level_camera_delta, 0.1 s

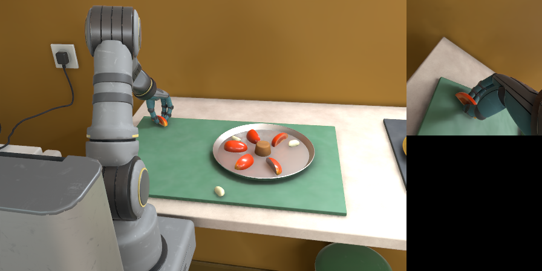R -154 549 1036, 0 100 0, 64 -1 76, 15, tips 13 25 104, 18 52 105, 3 51 105. Base. Camera 1461, -3 51 86, 100 5 0

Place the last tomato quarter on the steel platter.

R511472493500500500485t500505499i500497499m500498499 B500500500
